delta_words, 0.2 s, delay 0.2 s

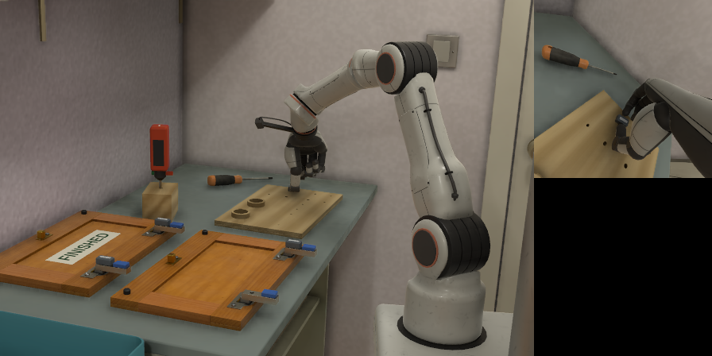R 94 576 1983, 0 100 -2, 10 2 100, 12, tips 24 43 155, 25 90 157, 9 61 105, -14 57 94, -30 55 84. Camera 1391, 1 26 96, 100 -3 0

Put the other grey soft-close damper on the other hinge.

R right 0 close 8t500504500i501492500m500500500r500500499l500500500
